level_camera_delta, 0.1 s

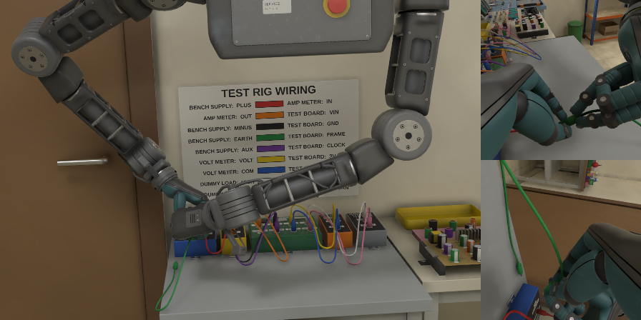R -130 504 1424, -3 50 87, -100 0 -4, 0, tips 15 37 124, 17 54 126, 6 43 68, -10 41 59. L -129 511 1454, 3 86 -50, -100 0 -5, 1, tips 14 -35 125, 16 -59 126, 7 -45 63, -10 -43 56. Base. Camera 610, -1 23 97, 100 4 0

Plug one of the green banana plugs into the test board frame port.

R500500500t501508498i501491497m500500498r500501498 L500500500500500500506t500505500i499496500m500501500r500501500 B500500500
